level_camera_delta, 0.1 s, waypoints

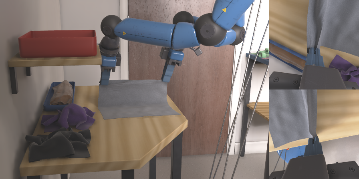R 118 300 1252, -24 96 16, -17 -20 97, 2. L -112 300 1210, -17 92 35, 15 38 -91, 2. Base. Camera 402, 0 27 96, 100 0 0

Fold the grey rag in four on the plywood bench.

R506518471501501498498 L507519470496496508498 B500500500
